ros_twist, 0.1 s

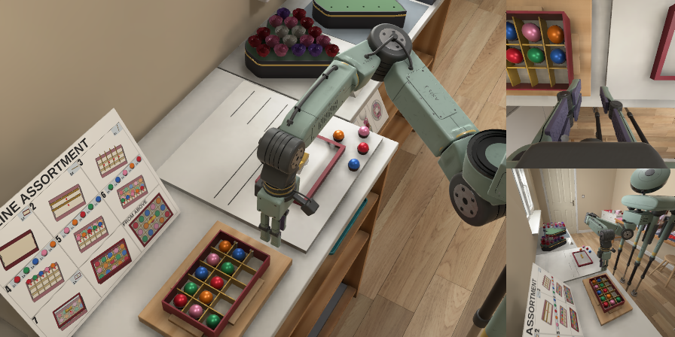R 583 194 96, 1 1 -100, -2 -100 -1, 32. Base. Camera 221 900 1183, 34 -57 -75, -86 -51 0

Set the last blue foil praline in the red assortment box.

twist: {linear: {x: -0.020, y: -0.244, z: 0.001}, angular: {x: 0.00, y: 0.00, z: 0.00}}
gripper: {position: 0.032}
cmd_vel: {linear: {x: 0.000, y: 0.000}, angular: {z: 0.00}}
